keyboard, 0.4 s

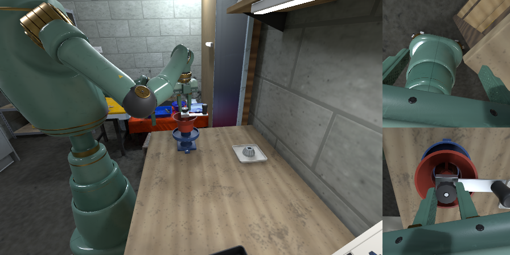R -36 276 712, 0 100 0, 93 -1 35, 30. L -252 418 907, 0 100 0, 56 0 -83, 110. Base. Camera 473, -1 46 89, 100 3 0

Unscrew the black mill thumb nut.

R> d1 r1 q1 x15
